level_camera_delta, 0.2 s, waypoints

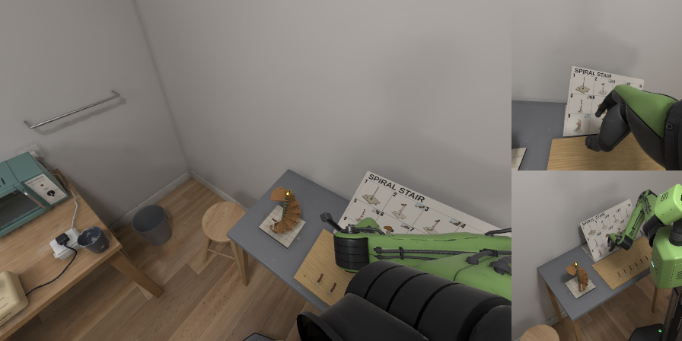R 291 578 301, 3 93 36, 91 -18 39, 26, tips 15 18 124, 15 75 125, 6 43 74, -10 40 67. Base. Head -29 46. Camera 825, 0 72 70, 100 0 0

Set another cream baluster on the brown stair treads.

R498499501500500500499t500500500i500500500m500500500r500500500 B500500485
